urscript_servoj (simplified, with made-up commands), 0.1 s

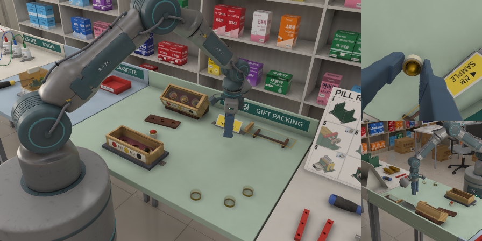R joints 30 49 83 0 48 41, 587 -315 912, 0 0 -100, 94 34 0, 32. Torso joints 221. Base. Camera -410 -631 1574, 76 40 -52, 47 -88 2
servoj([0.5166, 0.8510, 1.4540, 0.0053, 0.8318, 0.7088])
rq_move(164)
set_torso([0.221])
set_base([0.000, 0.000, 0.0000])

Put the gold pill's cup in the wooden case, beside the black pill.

servoj([0.4889, 0.7592, 1.5908, 0.0124, 0.7986, 0.6031])
rq_move(179)
